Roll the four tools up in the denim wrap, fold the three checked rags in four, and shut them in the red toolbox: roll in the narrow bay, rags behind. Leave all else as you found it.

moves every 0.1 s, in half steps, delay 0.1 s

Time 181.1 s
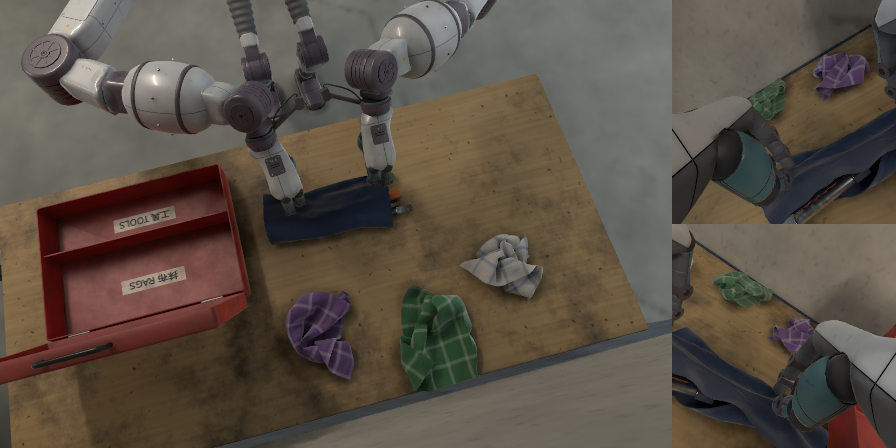C573 R471772354506600496530494405000t523550652i530569655m506562651e347729412 L516772367497600493470505595000t522446650i530429654m505436652e581754481

R509484465 L511482466500500500500
R511490464502500501500 L512486462
R513494460 L513494460502500501500
R511496459502500501500 L511496459
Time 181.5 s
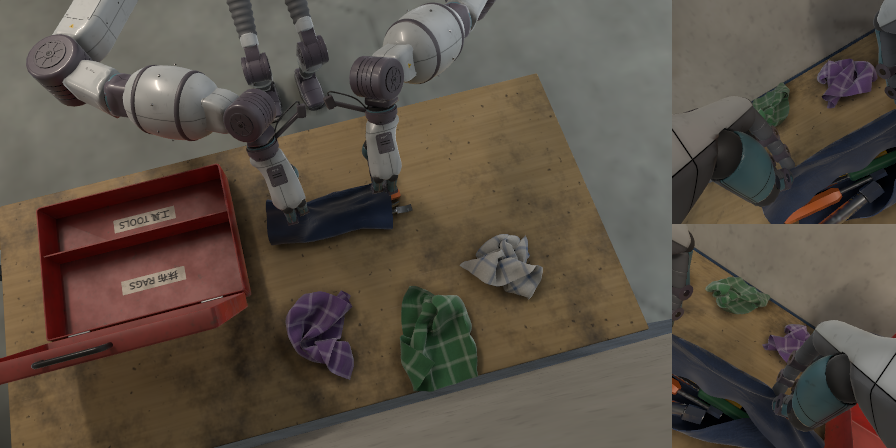C573 R473768347506600497530495405000t523550652i531569655m506562651e351728411 L518769360496600494471504595000t522446650i530429654m505436652e579750477

R511496459 L513498460502498501500
R513496460500500500500 L513496460
R513496460500500500500 L513496460501500498500
R513496460502500501500 L513496460501500498500
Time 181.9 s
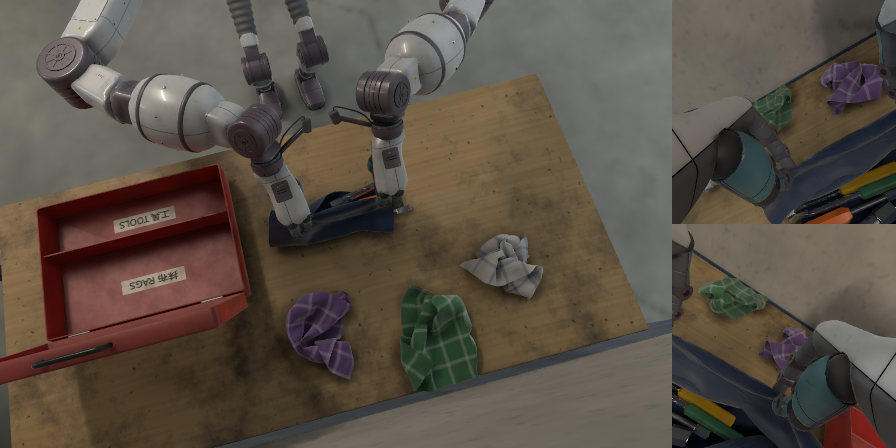C573 R475768339506600499530497405000t523550652i531569655m506562651e357728409 L521768352495600496470502595000t522446650i530429654m505436652e575749472

R511496459 L511498459502500501500e480486479
R511496459 L511496459
R511496459500500500500 L513496460500500500500
R512496462503500499500 L510496461500500500500
